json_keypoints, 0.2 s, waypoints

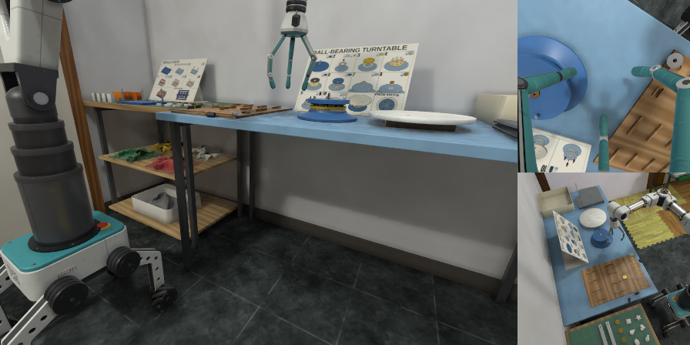R 499 -559 885, 2 5 -100, 5 100 6, 98, tips 0 -54 199, 48 28 199, -50 29 200. Base. Camera -275 -918 879, 81 49 -33, 52 -85 2
{"arm": {"points": [497.6, -565.6, 1005.2, 496.2, -618.0, 882.1, 502.6, -500.0, 888.7], "thumb": [0.0, -53.8, 199.2], "index": [48.1, 27.6, 199.1], "middle": [-50.0, 28.7, 199.6]}, "base": [0.0, 0.0, 0.000]}

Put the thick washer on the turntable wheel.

{"arm": {"points": [419.2, -462.4, 979.2, 418.3, -493.0, 856.3, 422.6, -411.9, 863.1], "thumb": [0.0, -33.2, 199.2], "index": [31.0, 17.6, 199.1], "middle": [-32.6, 18.9, 199.6]}, "base": [-0.1, 0.4, 0.000]}
